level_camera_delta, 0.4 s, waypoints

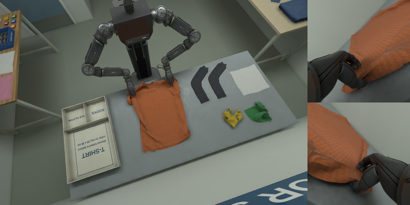R -263 1164 544, 7 98 -21, 30 -22 -93, 41, tips 13 13 104, 18 66 105, 3 66 105, -11 66 102, -23 68 92. L 60 1164 645, 7 98 -21, -30 22 93, 40, tips 12 -13 104, 17 -66 105, 3 -66 105, -11 -66 102, -23 -67 92. Base. Camera 1187, -6 93 35, 100 7 0

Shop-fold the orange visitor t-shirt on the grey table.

R521499494532500510499t500500500i500501500m501501500r500500500l500500500 L488499484531500510499t500500500i500500500m500499500r499501500l500501500
